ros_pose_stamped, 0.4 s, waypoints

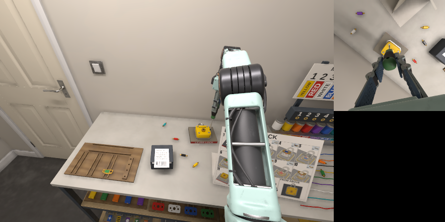R 683 -36 271, 1 1 -100, -87 50 0, 31. Base. Camera 5 146 773, 77 10 -63, 13 -99 0
pose: {position: {x: 0.6826, y: -0.0361, z: 0.2710}, orientation: {x: -0.500, y: 0.866, z: 0.001, w: 0.004}}
gripper: {position: 0.0307}
base: {forward: 0.0000, left: 0.0000, turn_left: 0.000}

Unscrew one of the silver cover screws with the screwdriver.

pose: {position: {x: 0.6826, y: -0.0359, z: 0.2591}, orientation: {x: -0.456, y: 0.890, z: 0.001, w: 0.005}}
gripper: {position: 0.0004}
base: {forward: 0.0001, left: 0.0000, turn_left: 0.000}
